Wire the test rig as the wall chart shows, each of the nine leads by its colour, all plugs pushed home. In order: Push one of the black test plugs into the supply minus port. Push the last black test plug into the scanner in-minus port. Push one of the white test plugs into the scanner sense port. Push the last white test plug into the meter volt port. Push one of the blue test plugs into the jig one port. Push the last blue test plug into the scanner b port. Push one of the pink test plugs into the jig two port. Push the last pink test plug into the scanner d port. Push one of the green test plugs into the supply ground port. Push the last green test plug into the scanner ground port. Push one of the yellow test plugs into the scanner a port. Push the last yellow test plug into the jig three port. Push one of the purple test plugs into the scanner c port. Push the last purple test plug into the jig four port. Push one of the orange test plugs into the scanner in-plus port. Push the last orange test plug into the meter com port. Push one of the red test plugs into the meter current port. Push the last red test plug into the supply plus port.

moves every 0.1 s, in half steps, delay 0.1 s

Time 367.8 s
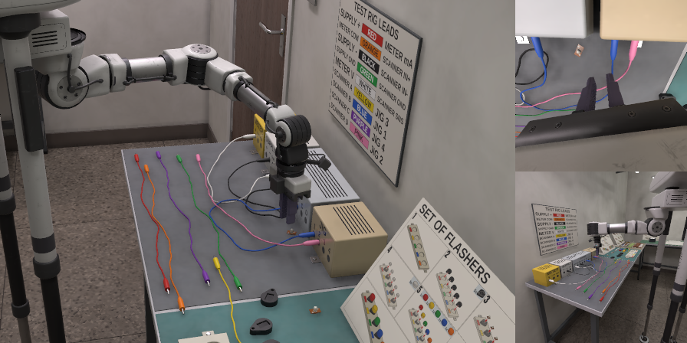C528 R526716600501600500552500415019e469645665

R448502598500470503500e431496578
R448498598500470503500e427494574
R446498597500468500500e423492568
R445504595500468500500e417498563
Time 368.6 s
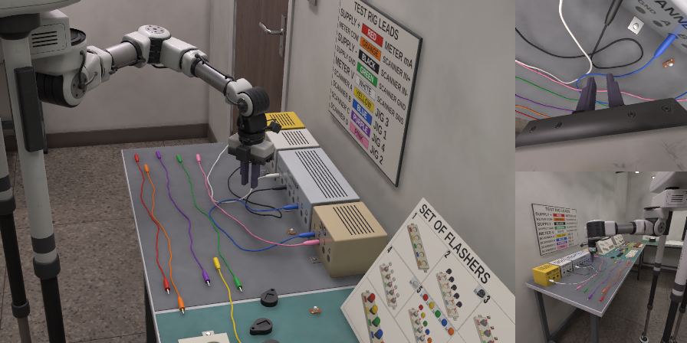C528 R503717641500600500584500446019e436643695

R448500595500470500500e407492535
R446500597501470501500e408492528
R446500597501468501500e411492522
R448500598500468500500e410494517
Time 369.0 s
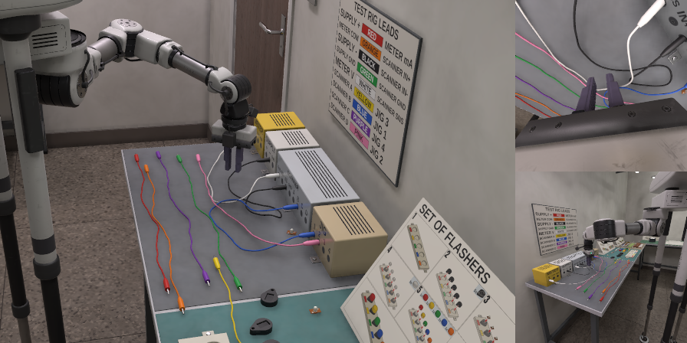C528 R492717661500600500594500467019e416642703

R446502597500468500500e412494513
R446502597500470500500e414494507
R448500595500470500500e424496502
R449500597501468501500e428496500
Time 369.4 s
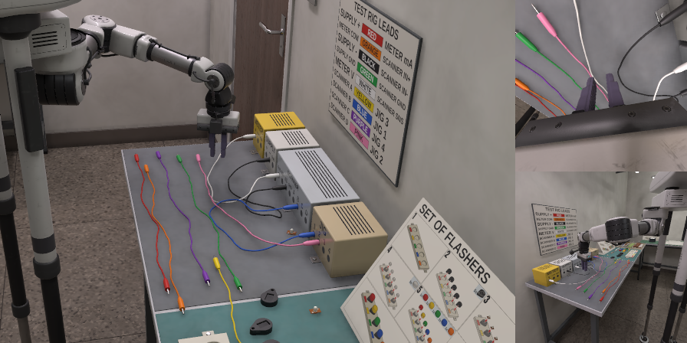C528 R482717679501600500599499487019e397641706

R449500594501470501500
R450502589500472500500
R459502573500476500500
R472500553500482500500
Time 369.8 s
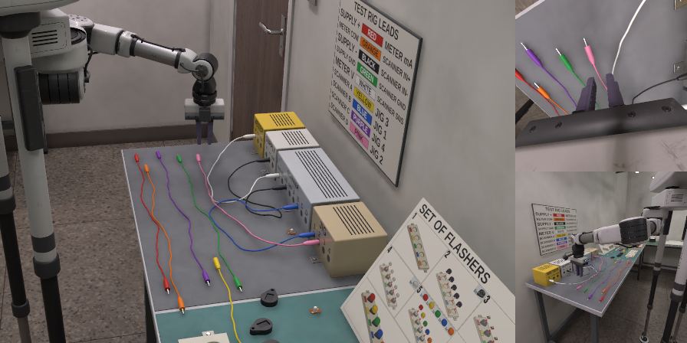C528 R470717701500600500599500511019e382641705

R485500529
R494500513500496500500
hold
hold
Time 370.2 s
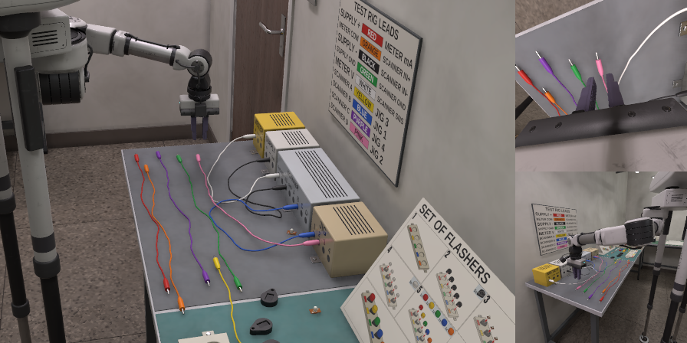C528 R467717706500600500598500518019e378641704

hold
hold
hold
R501500501
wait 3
R499516499e504496501
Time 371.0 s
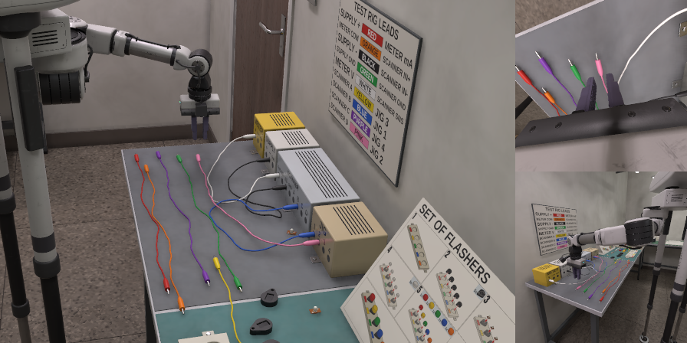C528 R467717706500600500598500517019e378641704

R499534499501502501500
R496550499
R497556500
R497558500
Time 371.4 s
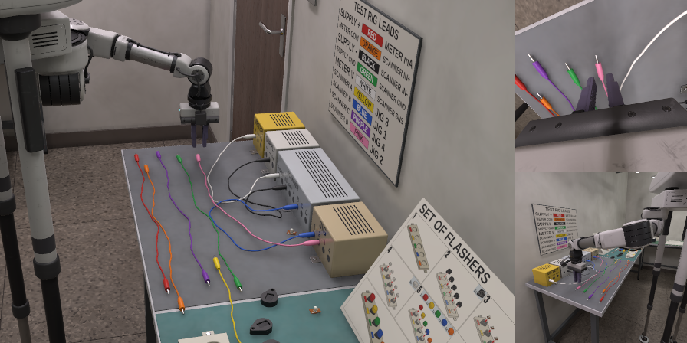C528 R466725706500600500599500517019e379643704

R497552500e506520500
R500538500e506516500
R500524500e506512500
R500512500
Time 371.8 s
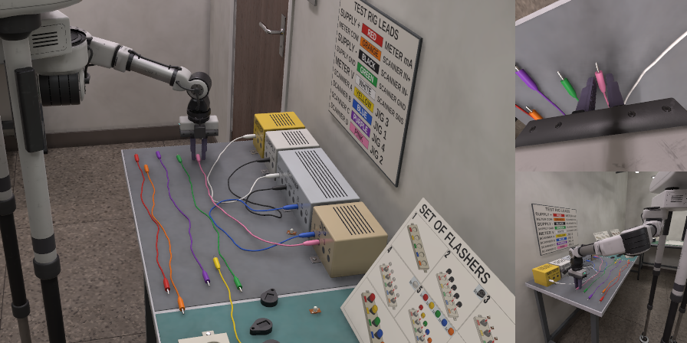C528 R466734706500600500599500517019e380648704

hold
hold
R500504500500500500481
hold
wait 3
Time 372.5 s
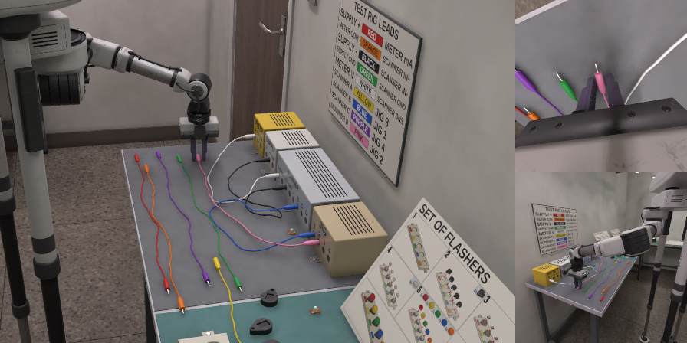C528 R466735706500600500599500517017e380649704

hold
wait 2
R500492500
R501470499
R505446491500504500500
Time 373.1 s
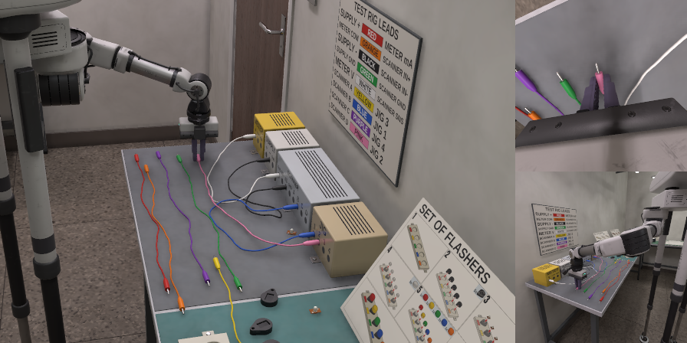C528 R466734706500600501599500516010e380649704

R513434477500510500500e503464503
R520442462500514500500
R525460453499518501500
R535474440499524501500e540486506
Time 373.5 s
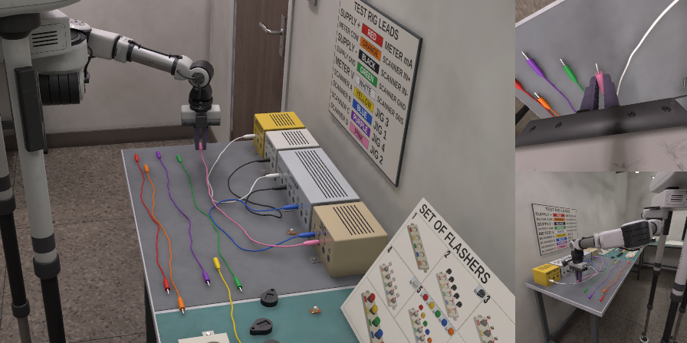C528 R469723702500600501599500511010e381643705

R543480421500530500500e554490505
R551484406500534500500e565494504
R555490402500538500500e577498501
R556496400500538500500e585502498
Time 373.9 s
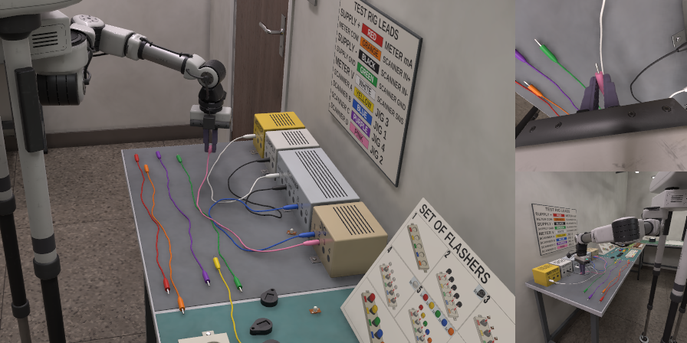C528 R477718686500600501599500490010e391641706

R556500400499538499500e589504493
R555500402499538499500e588504487
R555500402500538500500e595506480
R556500400500538500500e596506476
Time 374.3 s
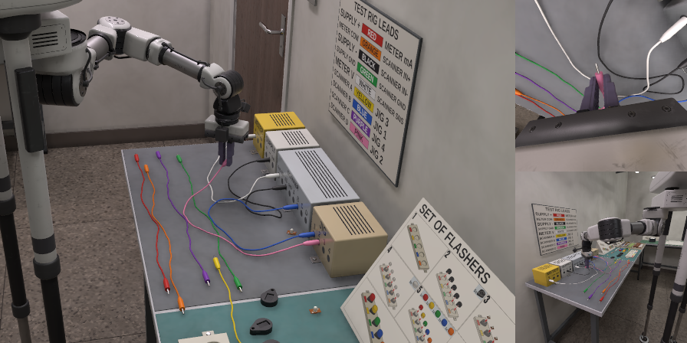C528 R489717665500600501593500462010e410641704

R556500400500538500500e597508469
R555500402499538499500e595510462
R555500402499538499500e591510458
R555500402500538500500e592508450
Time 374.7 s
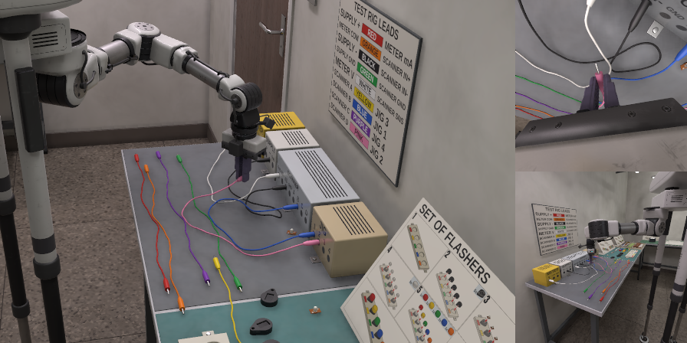C528 R501717644500600501579501438010e431642698

R555500402500538500500e589506445
R556498400499536499500e588502436
R556498400499536499500
R553506410501538499500
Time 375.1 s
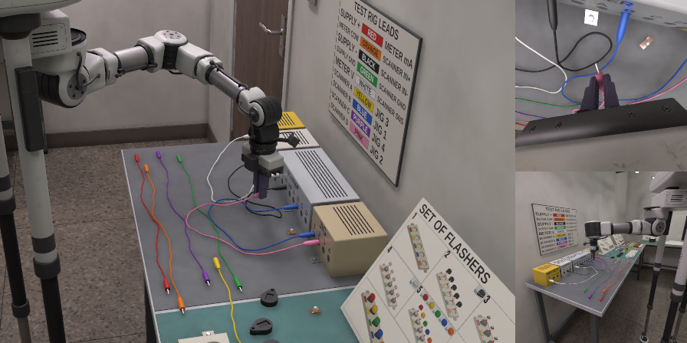C528 R513717623500600500559500419010e450644686

R548516428501538499500
R542530452499534499500e542514452
R536544481499530499500
R531542501499522499500
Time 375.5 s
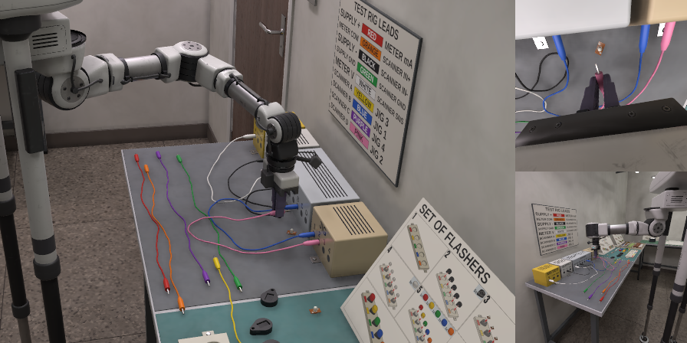C528 R524721608500600501535501406010e463647673

R529524507
R523508507500502500500
hold
R503500500
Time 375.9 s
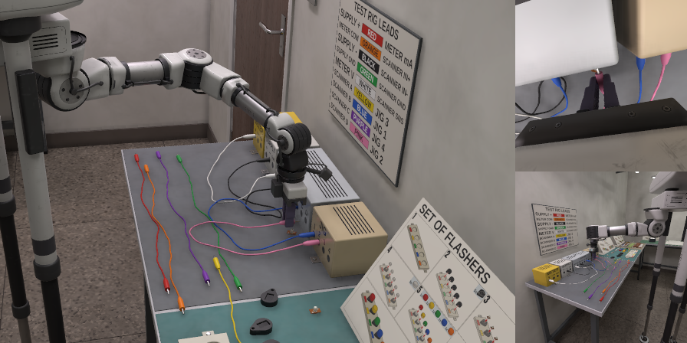C528 R530726608500600500526500403010e466650670

hold
hold
R506498502501502499500
R513498506
R516500506
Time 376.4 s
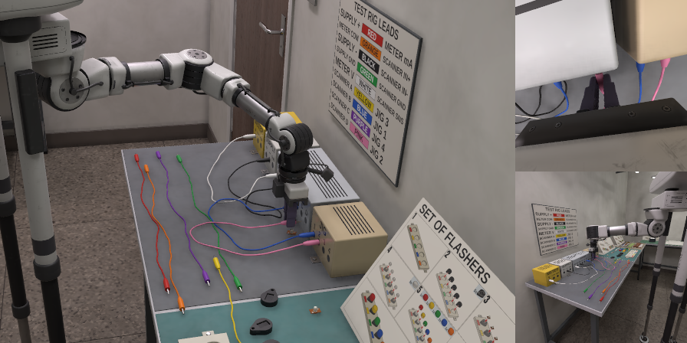C528 R530726608500600500525500403010e466650669

R517500505
R519500503
R520500504
R522500506
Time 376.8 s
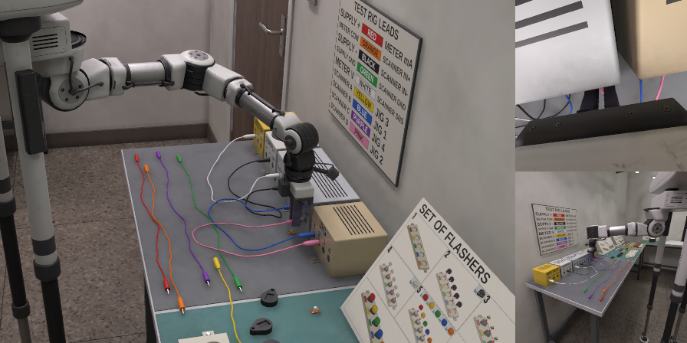C528 R534726610501600501525500403010e467650668

R524500506
R523500504500500497500
R522500506
hold
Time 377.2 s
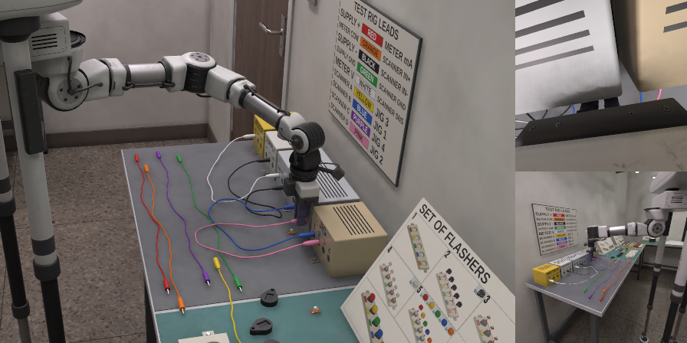C528 R536726610499600500525501403010e468651666

R517500505
R509500502
R500500500
R499500499
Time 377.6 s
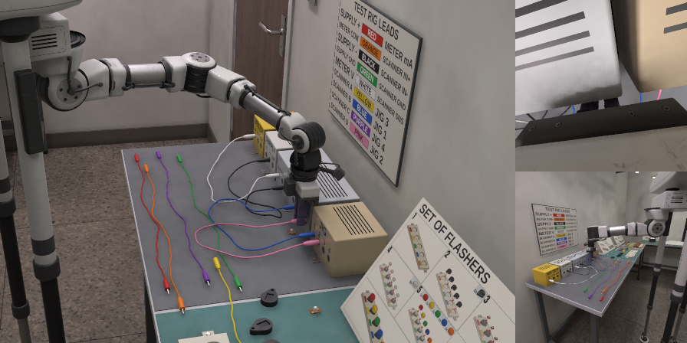C528 R536726610499600500525501403010e468651666

hold
hold
R499500499500500500510
R499500499500500500509
hold
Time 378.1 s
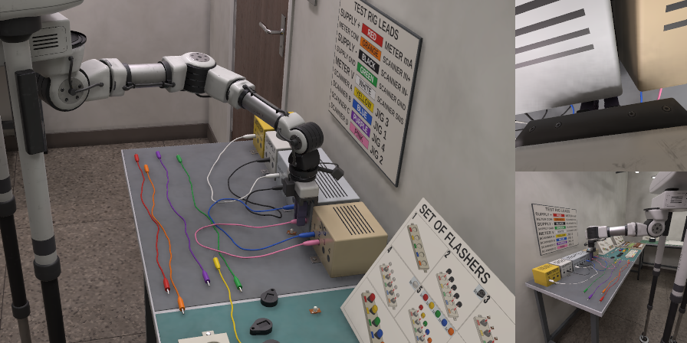C528 R536726610501600501525500403010e468651667

hold
R497488500e500484503
R494468500500498500500
R486456498500492500500
